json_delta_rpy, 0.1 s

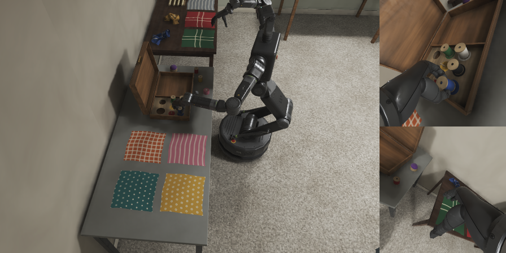R 420 -300 1123, 0 0 -100, 98 17 0, 96, tips 15 -12 123, 21 106 124, 4 106 125, -13 107 122, -28 104 102. L 482 493 878, 0 0 -100, -91 42 0, 29, tips 15 -23 124, 24 -68 125, 6 -66 126, -10 -43 56, -22 -42 51. Base. Camera -55 1702 2336, 22 -58 -78, -94 -34 -2

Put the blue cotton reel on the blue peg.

{"left": {"position": {"x": -0.7, "y": -0.3, "z": -2.7}, "grip": 0.15}}
